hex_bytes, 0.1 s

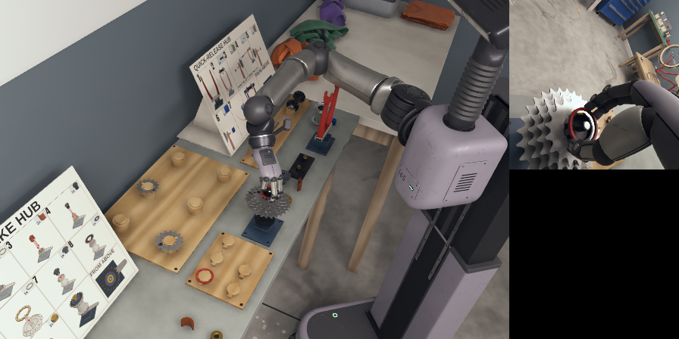R 122 855 906, 0 100 0, 35 0 -94, 36, tips 13 14 104, 20 63 105, 5 63 105, -9 36 47. Base. Camera 1816, 7 66 75, 99 -10 0

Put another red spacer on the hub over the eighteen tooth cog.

80280280E800800800BC9800800800800800800800800800800800800800800800
